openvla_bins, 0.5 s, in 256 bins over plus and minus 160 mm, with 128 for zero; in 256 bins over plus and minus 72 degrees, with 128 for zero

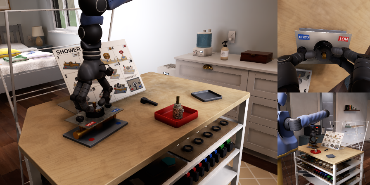R -158 56 854, 0 96 29, -58 24 -78, 41, tips 0 -33 158, 15 30 160, -15 30 161. Camera 420, -4 -94 -33

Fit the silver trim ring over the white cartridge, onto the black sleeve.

127 113 123 128 128 128 83 128 120 130 128 136 129 128 136 130
